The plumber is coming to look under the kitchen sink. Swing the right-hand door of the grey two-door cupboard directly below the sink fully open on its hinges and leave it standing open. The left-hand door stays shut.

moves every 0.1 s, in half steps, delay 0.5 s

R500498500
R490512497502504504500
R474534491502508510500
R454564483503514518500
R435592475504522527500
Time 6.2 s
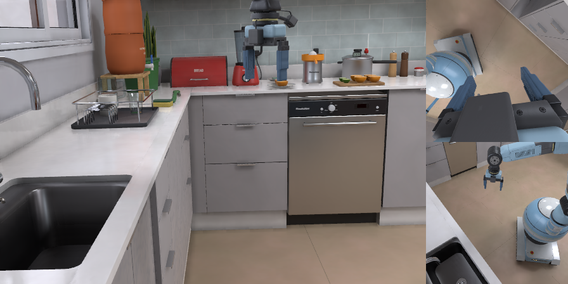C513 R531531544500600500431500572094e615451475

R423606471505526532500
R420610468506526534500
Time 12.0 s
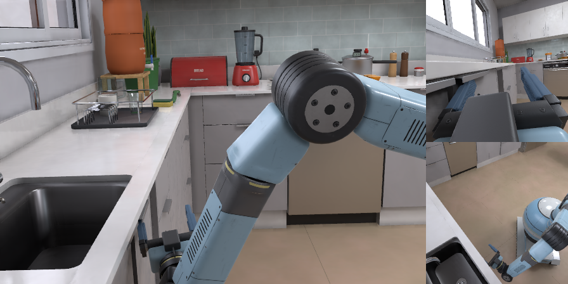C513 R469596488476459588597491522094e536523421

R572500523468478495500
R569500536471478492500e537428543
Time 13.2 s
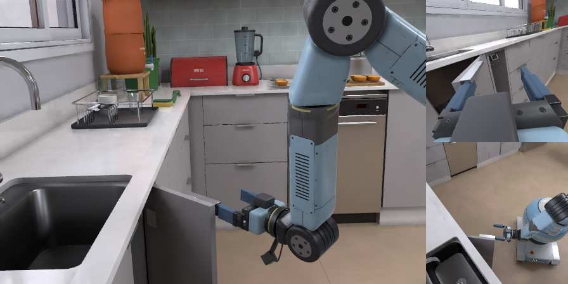C513 R505597512425492565565499576094e548495444

R508498582499462502500e498534597
R499496580502462501500e495542584
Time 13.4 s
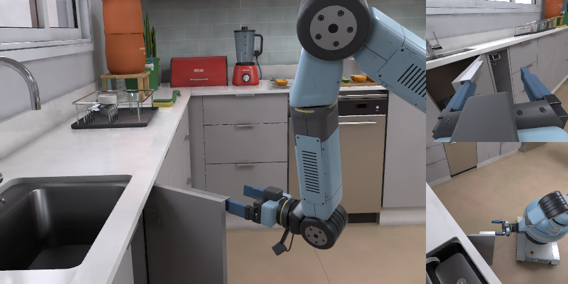C513 R509597519416492554555500584094e547497452

R495496581502462501500e496546580
R491496580500462500500e505540585
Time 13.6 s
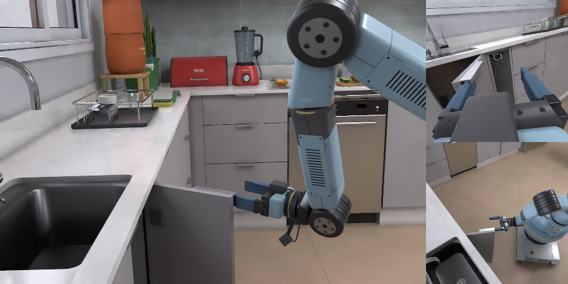C513 R511597527410492542542499591094e546500462

R486498577500464500500e525524598
R485498568499468502500e541508604
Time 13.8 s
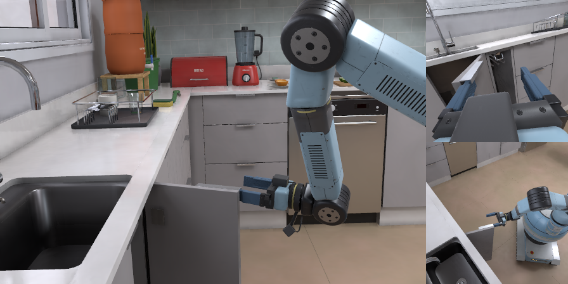C513 R512597536405492529529500596094e546503472

R486496558499472502500e548500596
R486496545500478500500e543498577
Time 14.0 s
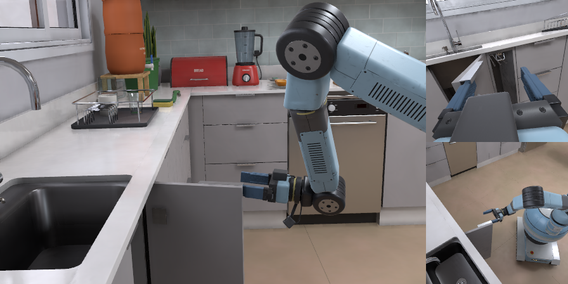C513 R511597544402491515515499599094e546508480

R488496534500484500500e537498559
R489498522500490500500e528498541
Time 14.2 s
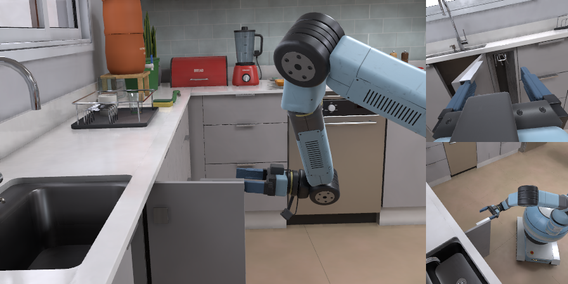C513 R510597552400492502502499600094e548511490

R493498515500494500500e520498526
R496496505500496500500e511498515
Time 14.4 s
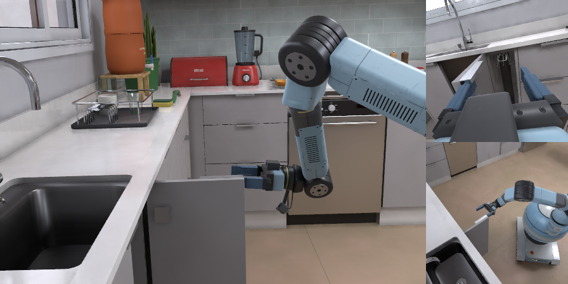C513 R509597558401491491491500600094e553511501

hold
R499498504
